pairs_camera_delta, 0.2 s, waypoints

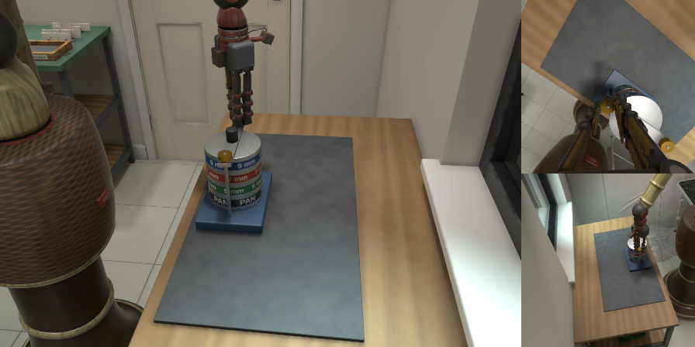R -52 -137 1078, 2 82 57, 51 48 -71, 27. Base. Camera 709, -3 -82 -57

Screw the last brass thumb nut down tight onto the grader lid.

position x=+1 y=-1 z=-1 rotation rx=+0.1 ry=+4.1 rz=+2.9 grip=+15 | base forward=+0 left=+1 turn_left=+0.0
